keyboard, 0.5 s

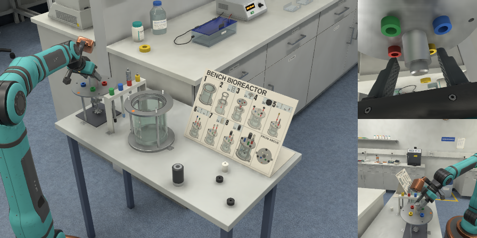R -398 874 1678, 25 78 58, -92 0 40, 58. Camera 1072, -1 55 84, 100 3 0

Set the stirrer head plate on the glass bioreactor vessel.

> d1 f6 w2
